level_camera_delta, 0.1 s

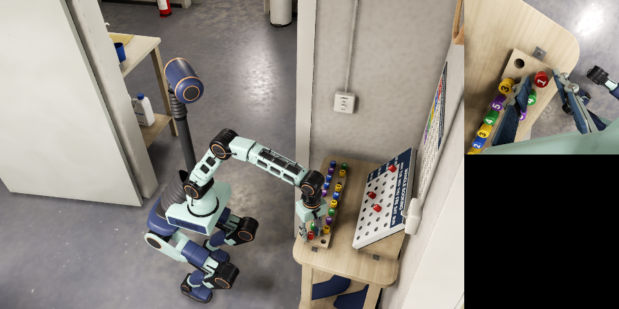R 174 1284 905, 2 100 -1, -92 1 -39, 45. Base. Camera 2115, -7 68 73, 100 10 0

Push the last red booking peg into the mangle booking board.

R500500500500500500460 B500500500
